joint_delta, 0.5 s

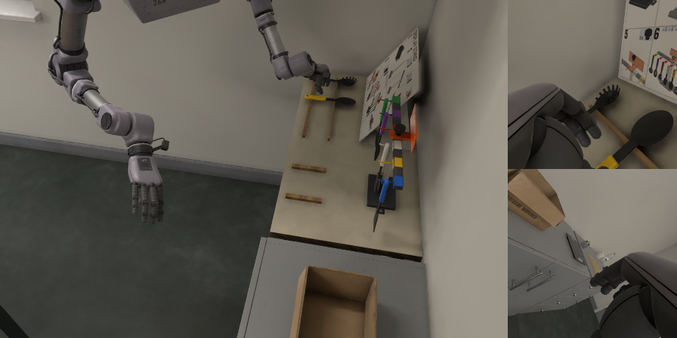R joints -30 15 125 155 42 -162, 368 -283 223, 33 -40 -85, 94 4 35, 96, tips 15 -12 123, 26 105 124, 5 106 125, -16 106 122, -40 102 103. L joints -46 24 91 -21 -73 151, 39 551 89, 8 22 -97, 54 -83 -14, 32, tips 15 -24 124, 23 -71 125, 5 -70 125, -11 -40 66, -27 -37 60. Torso joints 685. Base. Camera 1154 -419 1148, -60 35 -72, 51 86 -1

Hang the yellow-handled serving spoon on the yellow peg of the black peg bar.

R500500500499500500500 L478545515667500584501t500500500i500500500m500500500r500500499l500500500
